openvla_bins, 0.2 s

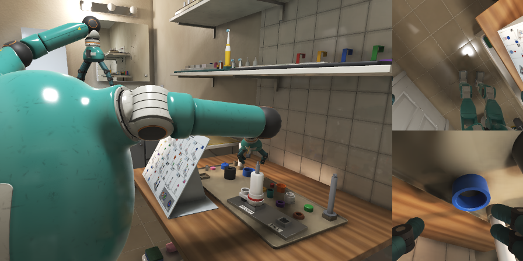R 263 140 1153, 20 71 67, -94 -7 35, 68, tips 0 -43 145, 12 42 146, -12 42 147. L -438 -209 1078, -1 98 21, 98 5 -18, 126, tips 0 75 145, 12 -74 147, -12 -74 147. Base. Camera 463, 1 -98 -21

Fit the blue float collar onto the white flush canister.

128 136 149 111 126 135 138 128 128 128 128 128 128 128 128 128 128 128 128 128 128 128 255 128 128 128 128 128 128 128 128 128 128 128 128
